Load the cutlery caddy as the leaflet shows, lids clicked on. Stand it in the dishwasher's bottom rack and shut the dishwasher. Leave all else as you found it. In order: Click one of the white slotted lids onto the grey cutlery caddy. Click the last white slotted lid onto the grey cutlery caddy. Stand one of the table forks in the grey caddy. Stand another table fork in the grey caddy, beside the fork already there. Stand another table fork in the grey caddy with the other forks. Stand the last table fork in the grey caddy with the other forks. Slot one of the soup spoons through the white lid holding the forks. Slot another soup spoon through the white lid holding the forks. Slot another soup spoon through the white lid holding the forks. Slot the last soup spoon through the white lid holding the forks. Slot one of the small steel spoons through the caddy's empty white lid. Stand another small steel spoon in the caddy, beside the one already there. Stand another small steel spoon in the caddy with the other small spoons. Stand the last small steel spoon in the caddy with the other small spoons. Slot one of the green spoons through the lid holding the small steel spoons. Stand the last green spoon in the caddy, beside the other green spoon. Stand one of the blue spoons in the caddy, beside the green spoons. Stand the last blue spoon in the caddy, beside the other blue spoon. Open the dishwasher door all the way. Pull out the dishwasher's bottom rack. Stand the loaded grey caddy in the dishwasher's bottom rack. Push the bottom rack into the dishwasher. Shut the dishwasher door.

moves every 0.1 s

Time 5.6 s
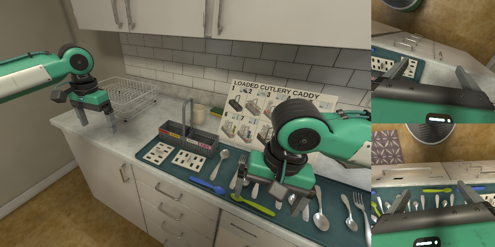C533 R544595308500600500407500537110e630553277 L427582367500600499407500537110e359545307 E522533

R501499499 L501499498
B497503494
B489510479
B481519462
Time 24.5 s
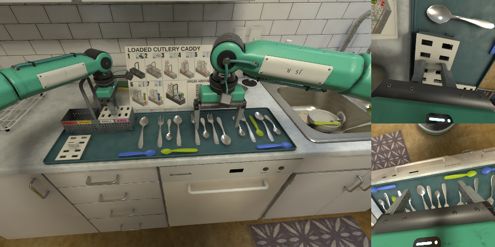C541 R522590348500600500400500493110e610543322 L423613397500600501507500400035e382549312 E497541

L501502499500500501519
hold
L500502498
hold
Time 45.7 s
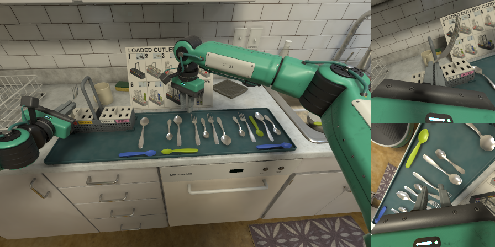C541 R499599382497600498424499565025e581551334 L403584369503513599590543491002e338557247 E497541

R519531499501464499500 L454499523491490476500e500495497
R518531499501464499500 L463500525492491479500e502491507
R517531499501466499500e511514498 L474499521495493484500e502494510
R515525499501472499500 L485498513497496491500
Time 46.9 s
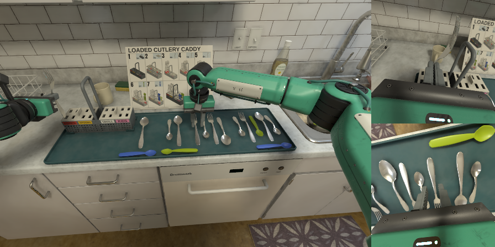C541 R510619382500600500400500492025e590559333 L381584383495527596600505504002e338554249 E497541

L499499529
L497500536
L498501535
L498504530
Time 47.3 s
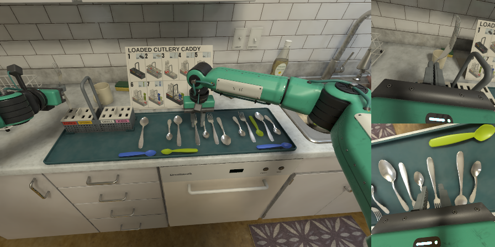C541 R510620382500600500400500492025e590559332 L380585398495527596600505503002e342552261 E497541

L499509519
L500513510
L501514503
L501512500500501500500
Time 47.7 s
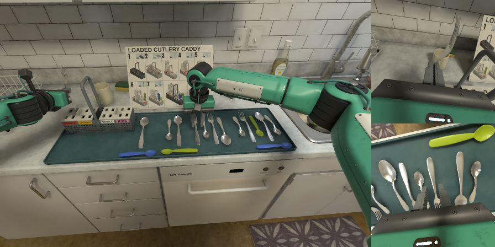C541 R510619382500600500400500493025e590559332 L379590402495527596600505504002e344554266 E497541

L501509498
L501506498
hold
hold
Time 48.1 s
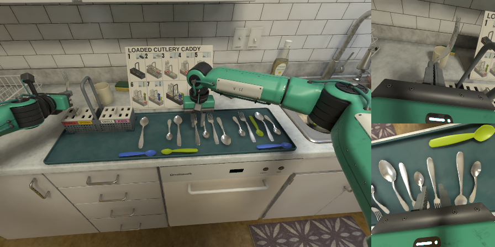C541 R510619382500600500400500492025e590559333 L379593402496527596600505503002e344555267 E497541

hold
R501503499500500500495 L501502499
R501508499 L501507499e503501507
R501516500 L501514499
R500520500 L502518499
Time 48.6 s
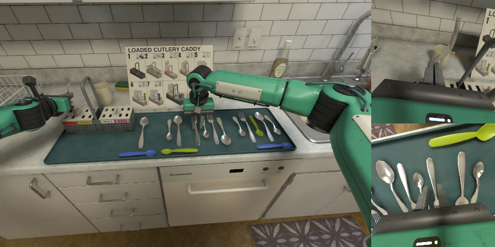C541 R510623382500600500400500492020e589561333 L379597402496527596600505503002e344556267 E497541

R500520500501501500500 L502521499499500501500
R501517500 L502519499498500502500
R502512499 L502514499498500501500
R502508499 L502510499
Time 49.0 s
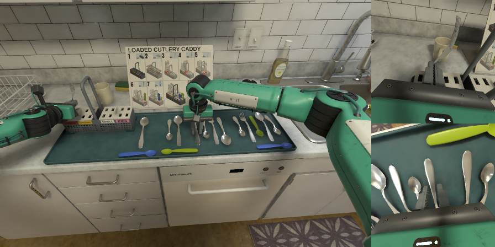C541 R510631382500600500400500493020e589565333 L380605402496530595600506502002e345559269 E497541

L501504499499500500500
hold
L501498499
R501499499500500501496
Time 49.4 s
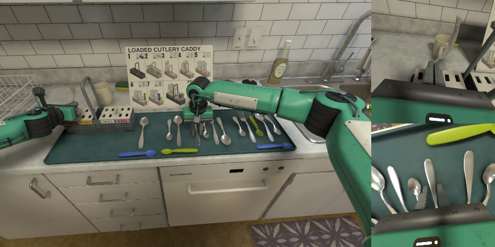C541 R510632382500600500400500493020e589566333 L380607402496531595600506502002e345559270 E497541

hold
R501499499500500500496 L501498499500500501510
L502497499
R501499499500500500495 L503496499
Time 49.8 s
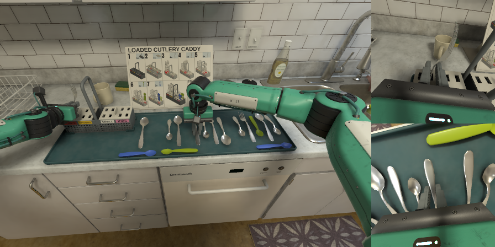C541 R510632382500600500400500493013e589566333 L380607402496531595600507502012e345559270 E497541

L504496499
R501499498500500500494 L505497499500500500507
L505498499
L503499499
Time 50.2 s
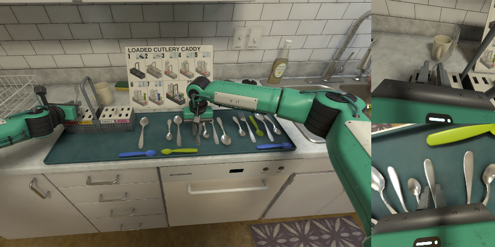C541 R510632382500600500400500493012e589566333 L381606402496531595600507502019e345559270 E497541

hold
hold
hold
R501492499 L502496494
R500484499 L502493486
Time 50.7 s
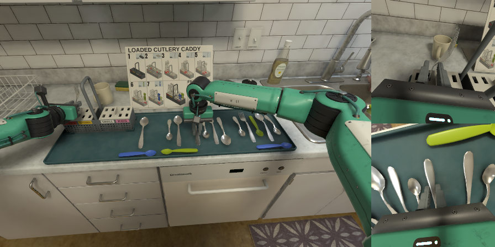C541 R510631382500600500400500493012e589565332 L382606402496531595600507502019e345559269 E497541

R497474498500505500500 L502488471
R493468497500512500500 L503483458
R486465496500523501500 L507480450502501502500
R480466496499531501500 L512480451503502505500
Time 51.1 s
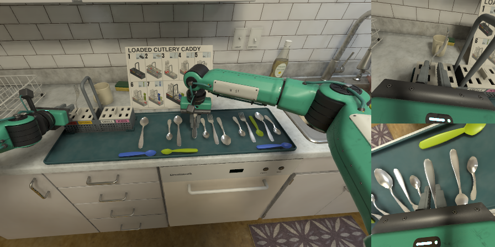C541 R507619382500600500401500512012e587560333 L383600386496530595600508502019e340558256 E497541

R476467496499535501500 L524483461505505511500
R476468497499537501500 L536487474507508518503
R477470497499537501500 L546491484508510523500e503499512
R476471496499537501500 L552491489510511525500e505497522
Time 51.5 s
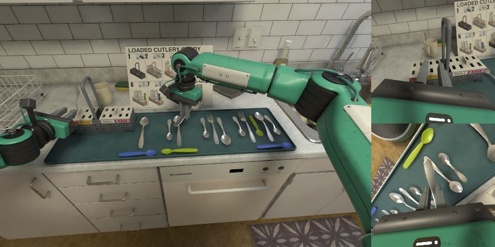C541 R496606381498600498421500561012e579553335 L397595374500521598595531494022e339558251 E497541

R476474495499537501500e478484502 L553491490511511526500e508498526
R476477495500537502500 L552492489511511526500e508499528
R475480496500537502500 L553492489510512526500e510496530
R475483496500537502500 L554492489510512526500
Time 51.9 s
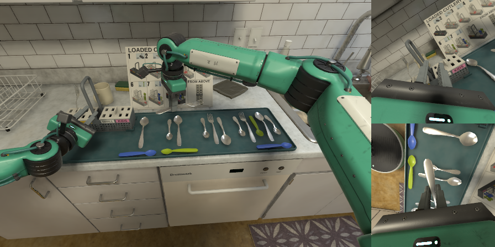C541 R485596379496600499464500593012e570547336 L419591370511508599574566487022e342557263 E497541

R476488496500537502500 L553493489511512526503
R476491496500537502500 L554494489511512526500
R477492496500537502500 L553494489510511526500e518490535
R477494496501536501500 L553494489510511526500
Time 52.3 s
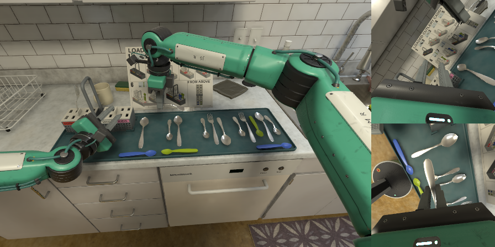C541 R474592378493600501519500598012e562544335 L441589366527500596540591489025e348555276 E497541

R478495496501535501500 L551494490510511525500
R479495497501533502500 L547495493509510523500
R485496497501524502500 L541496500507508518500
R492498498500515501500 L534497509505506512496e523484528
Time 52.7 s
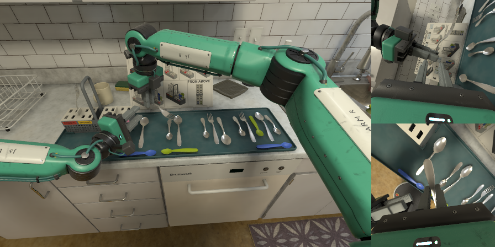C541 R465590377493600505560500580012e554541335 L461587364540499592507600498025e358549290 E497541

R497498499500508500500 L526498518502503507500e523488525
L519499522501501503500
R501499498 L513499520500501501500
L508499514
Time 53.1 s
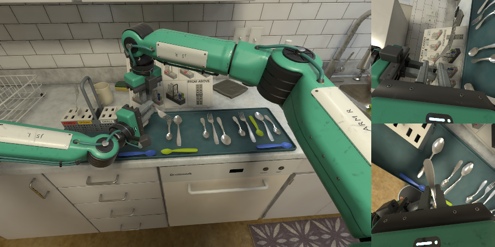C541 R464590377494600506566500575012e552541334 L469587373543500590500600500021e366546299 E497541

L505498507
hold
hold
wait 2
L500499499
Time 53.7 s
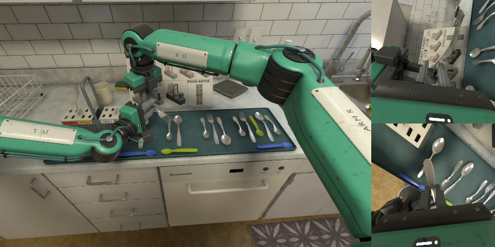C541 R464590376494600506566500575012e553541335 L470587375544500590500600500021e367545300 E497541

hold
L500499499
L500499499500500500479
hold
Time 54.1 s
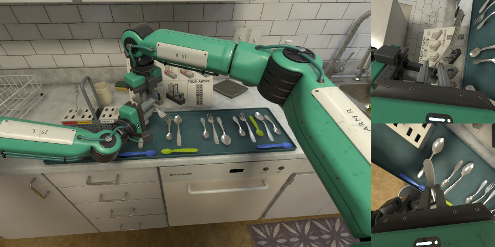C541 R464590376494600506566500575012e552541335 L470587375544500590500600500010e367546299 E497541

hold
hold
R502501499499500500520
hold
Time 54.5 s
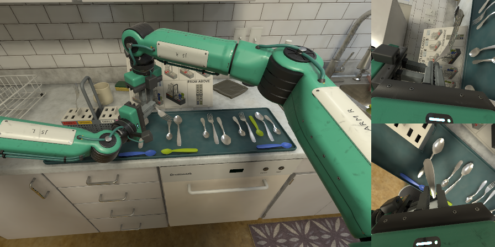C541 R464590377493600506566500575027e553541335 L470587375544500590501600499002e366546299 E497541

hold
hold
R501497498
R501490498
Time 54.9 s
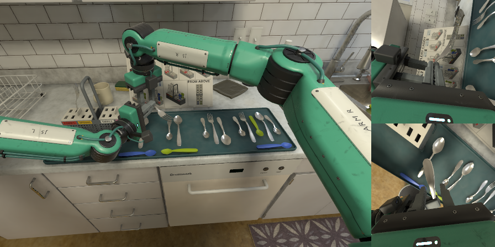C541 R464589376493600505566501575032e553541334 L470587375544500590500600500002e366546299 E497541

R503484499501499500500 L501499498500499499500
R511482503500491500500 L498499492499498495500
R521485506500482499497 L493499486497496490500
R532493510500473499500 L479498483494493483500
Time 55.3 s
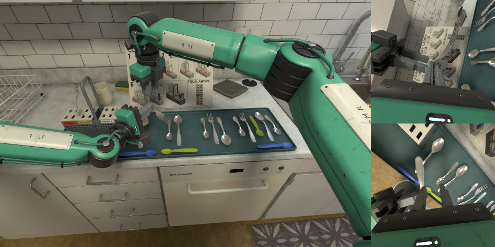C541 R470583378493600504551500586029e555539334 L467587371539499592511599496002e365548298 E497541

R539502513500467499500 L464496485493490478500
R541506514499464499500 L449495492492490475500e469516463
R541506513500464498500 L439495500492490475500e467512455
R541508511500464498500 L433495503492490476500e467509449
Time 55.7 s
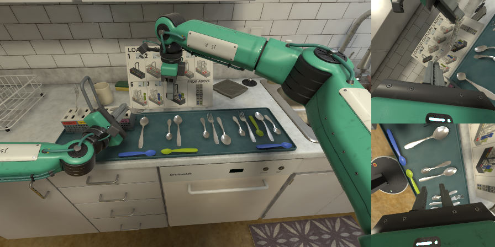C541 R487586385494600501500499600029e567542335 L444585369525499597547588489002e352554283 E497541

R539510509500464498497 L433495503493490476500e474507451
R538514507500464499500 L434495503493489476500
R538517504500464499500 L433495504492489476500
R536519501501464499500 L434495504492490476500
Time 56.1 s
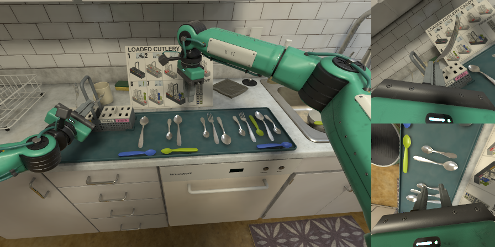C541 R503592388496600498450499586026e579546334 L414583371509504599576564490002e341557261 E497541

R535522499501464499500 L434496504492490476500
R532526496501464498500 L439497509492490477500
R531528494501464498500e525512494 L445497515493490478500e497497483
R531531492501464499500 L453498524493491479500e501494501
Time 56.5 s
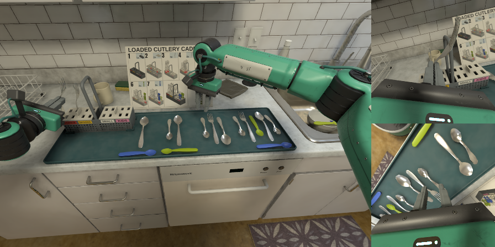C541 R516604387499600499413500549026e591552332 L389583376498513599594533498002e338558247 E497541

R531532491501464499500 L460499533493491481500
R529532491501466499500 L467500539494492482500
R526527492501469500500 L473501541495493484500
R519520493500477500500 L481502539497495489500
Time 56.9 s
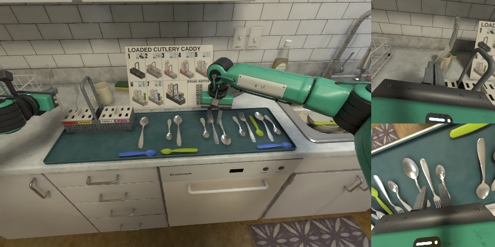C541 R528617383500600500400500502026e602559328 L374584393492523597600508506002e339555254 E497541

R512511495500486500500 L490504532498497495500
R506505496500493499500 L496510521499499498500
R503501498 L500514511
R501499499500500500500 L502514504
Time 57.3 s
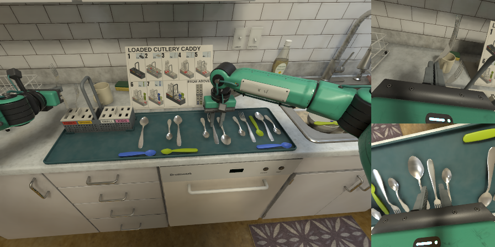C541 R530619382500600500400500493026e605560327 L372589401491524597600504508002e342556263 E497541

L502513500
R501499499 L502510498
L501506499
L501502499
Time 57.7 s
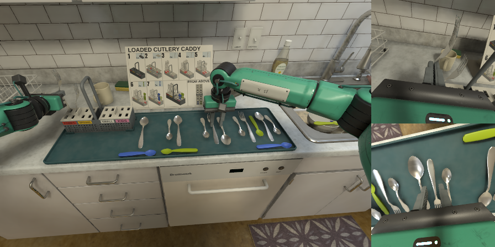C541 R529619382500600500400500493026e605560327 L372593401491524597600505508002e342558264 E497541

hold
hold
hold
R501503499500500500495 L501503499
R501508500 L501508499
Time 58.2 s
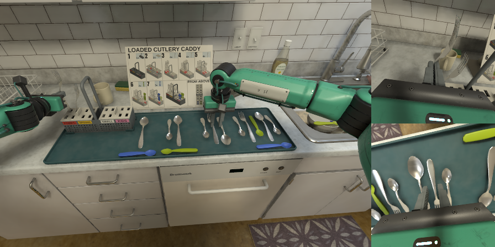C541 R529620382500600500400500493021e604560327 L372594401491524597600505508002e342558264 E497541

R501514501 L502515499
R501518501 L502520499499500501500
R500520500 L502522499498500502500e503504508
R500518500 L503520500498500502500e504502510
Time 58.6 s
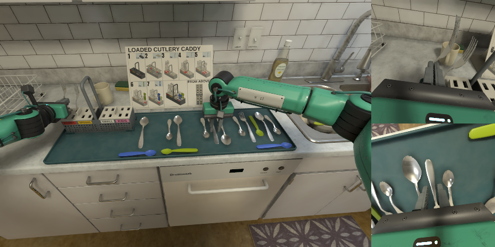C541 R529628383500600500400500493021e604564327 L373603401491526596599507507002e343561266 E497541

R501513499 L504516499498500502500
R502509499 L503511499499500502500
R501504499 L502505499
hold
